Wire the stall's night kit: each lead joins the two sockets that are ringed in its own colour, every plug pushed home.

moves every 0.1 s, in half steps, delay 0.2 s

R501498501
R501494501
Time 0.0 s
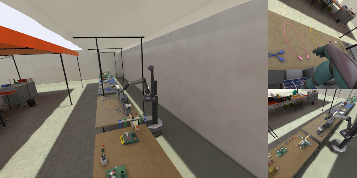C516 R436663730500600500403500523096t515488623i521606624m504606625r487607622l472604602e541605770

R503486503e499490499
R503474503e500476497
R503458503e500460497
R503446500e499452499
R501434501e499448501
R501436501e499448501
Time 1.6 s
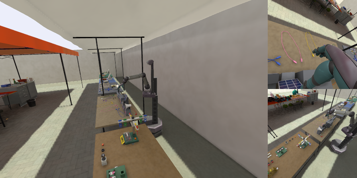C516 R436635730500600500403500523096t515488623i521606624m504606625r487607622l472604602e541579771

R501444501e499448499
R503444500e500448497
R504450501e500448497
R504458501e501450496
R503470503e500464497
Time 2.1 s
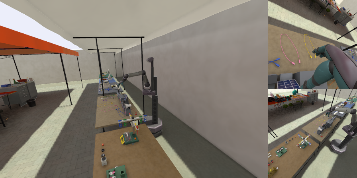C516 R436623730500600500403500523096t515488623i521606624m504606625r487607622l472604602e541567771

hold
hold
hold
hold
Rm500497500
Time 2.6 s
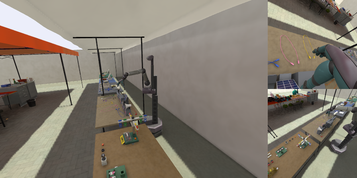C516 R436618730500600500403500523096t515488623i521606624m504606625r487607622l472604602e541560770

Ri498500500m500480498r500487501l500497502
Ri496500500m501453483r500460494l502476507
Ri495500500m502444459r502439468l506444494
Rm502461454r503449451l507439465
Ri498500500m501485467r502476453l504462454
Rr501496474l501490464
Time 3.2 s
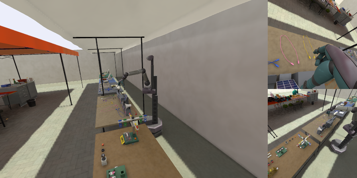C516 R436618730500600500403500523075t515488623i517605624m505551597r488552603l476561605e541560770

Rl500500488
Rt500502501i500498501l501501495
R505504510499500501500t500512501i500489501
R506514522496500502500
R511526541493502502500t500513501i500487501
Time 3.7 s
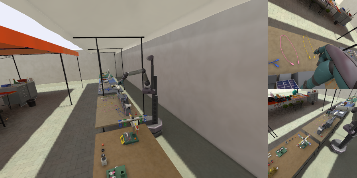C516 R436618730500600500403500523070t515489623i516604624m506544575r490541567l479538561e541560770

R514538558493502502500i499487500
R519552576490502502500t500505499i500487500
R521562591489502503500t500509500i500489500
R523570601486502503500t500510500i500488500
R524572605485504505500t500510500i500488500
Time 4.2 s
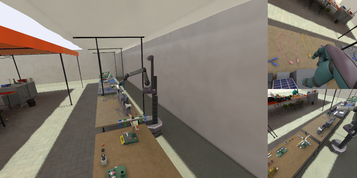C516 R438626740499600495403500524043t515505625i515582625m506544575r490541567l479539560e545556775

R524574608485504505500t500508500i500495500
R524572608485502505500t500509500i500495500
R525572611485502505500t500509500
R525570611485502505500t500503499i500493499r500500499
R523566607485502505500t500501500i500498500
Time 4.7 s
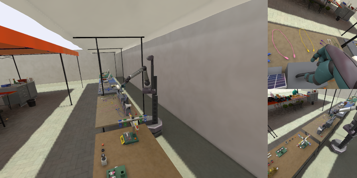C516 R442641762496599484403500526023t515519625i515570626m506544574r490541567l479539560e548550786

R521562600486500503500t500506499i500494499m500500499
R518556591487500505500t500501500i500501500m501500500
R517548582489500503500t500503500
R515542572490502505500i499503500
R515538566492502503500
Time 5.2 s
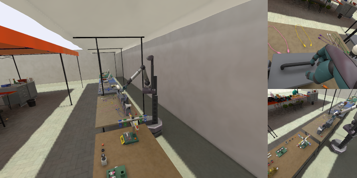C516 R446655783493596473404500527015t515525624i516566625m506544574r490541566l479539560e543547799

R515540566492500503500
R515542569490500502500
R515544572489500503500e460512595
R515550577487502505500e459520596
R521562586485502505500e454530607
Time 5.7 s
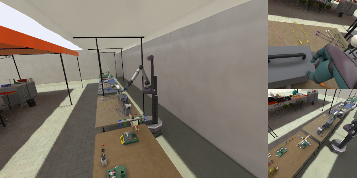C516 R449665797491594467404500527015t515526625i515568625m507544574r490541566l479539560e535547816

R524572597485502505500
R526576601482502505500
R527580602483502506500
R527582602483504506500
R527584600485504505500
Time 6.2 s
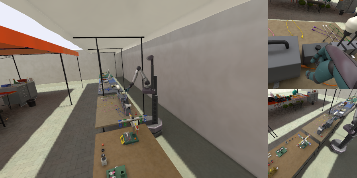C516 R452679816488590458404500528015t515526625i515568625m507544574r490541566l479539560e525554839

R525584595485504505500
R521584580487502505500
R516582556490502505500
R509574531
R505560510
